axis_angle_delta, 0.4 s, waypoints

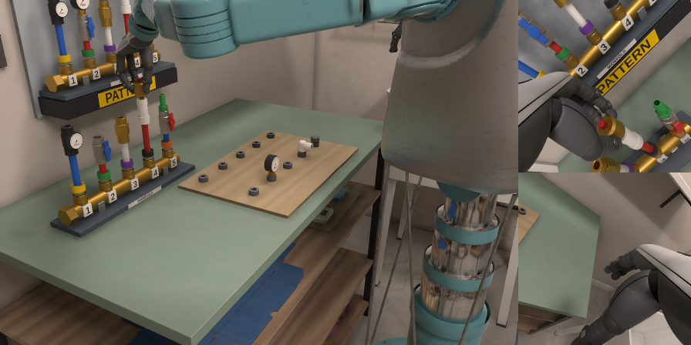R 378 -292 260, 0 0 -100, 100 0 0, 96, tips 15 -12 123, 21 106 124, 4 106 125. L 591 429 246, 0 -4 -100, -97 -26 1, 20, tips 13 -26 124, 25 -61 125, 4 -61 125. Base. Camera -410 901 529, 70 -57 -42, -64 -77 -1

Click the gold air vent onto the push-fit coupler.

right position: 0.0 0.0 0.0
left position: 0.0 -0.1 -1.2; rotation: 0.90 -0.42 0.09 0.2; gripper: 0.5; thumb: 0.6 -3.2 -1.2; index: -0.5 2.1 -0.9; middle: 0.1 0.9 -0.4
base: 0.0 0.0 0.0
